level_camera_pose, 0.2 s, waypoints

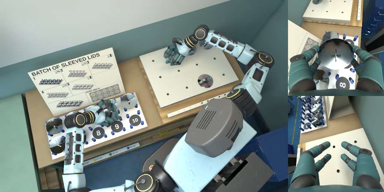R 137 1074 621, -64 73 -26, -18 18 97, 25, tips 19 -21 131, 19 21 131, -19 21 131, -19 -21 131. L -161 1075 328, 55 73 41, 52 9 -85, 76, tips 19 45 131, 19 -47 131, -19 -47 131, -19 46 131. Base. Camera 2057, 0 93 36, 100 0 0
R534769405436573474482518597025t500500500i500500500m500500500r500500500 L460769332555573541552509415076t500500500i500500500m500500500r500500500 B500500500

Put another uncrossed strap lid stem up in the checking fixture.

R547772419456589488500513599026t500499500r500499500 L452773325537589525544507411061t500490500i500514500m500515500r500486500
